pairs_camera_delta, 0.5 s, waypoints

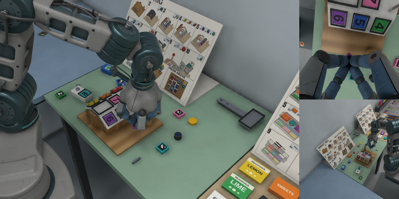R -34 59 898, -10 64 76, 99 -3 15, 11, tips 0 -15 156, 15 0 155, 0 15 156, -16 0 156. Base. Camera 747, -1 -74 -67

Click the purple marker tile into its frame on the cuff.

position x=-65 y=-14 z=+14 rotation rx=+23.6 ry=-26.9 rz=-15.8 grip=-11 thumb thumb_x=+0 thumb_y=+4 thumb_z=-2 index index_x=-8 index_y=+0 index_z=-4 middle middle_x=+0 middle_y=-8 middle_z=-4 ring ring_x=+8 ring_y=+0 ring_z=-4 | base forward=+0 left=+0 turn_left=+0.0
